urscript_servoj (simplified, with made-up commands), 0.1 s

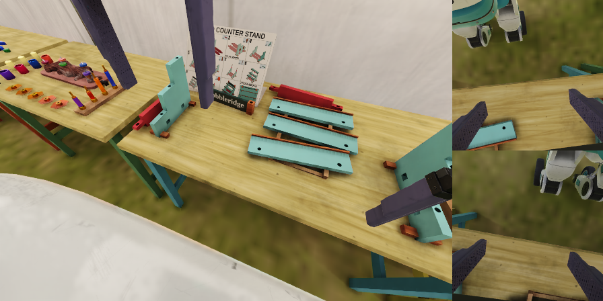R joints 118 64 -94 133 -66 97 -110, 305 -240 241, 0 0 -100, 0 100 0, 128. L joints 151 45 -111 111 -42 100 -118, 318 196 388, 0 0 -100, 0 100 0, 128. Torso joints 358. Base. Head 21 51. Camera 141 28 520, 58 23 -78, 36 -93 0
right: servoj([2.0602, 1.1240, -1.6349, 2.3167, -1.1542, 1.7008, -1.9274])
right: rq_move(0)
left: servoj([2.6433, 0.7881, -1.9294, 1.9347, -0.7413, 1.7384, -2.0610])
left: rq_move(0)
set_torso([0.358])
set_base([0.000, 0.000, 0.0000])
set_head([0.3715, 0.8982])

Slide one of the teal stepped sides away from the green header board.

right: servoj([2.0606, 1.1253, -1.6346, 2.3181, -1.1550, 1.7003, -1.9269])
left: servoj([2.6431, 0.7867, -1.9294, 1.9339, -0.7414, 1.7386, -2.0610])
set_base([-0.020, -0.001, 0.1217])
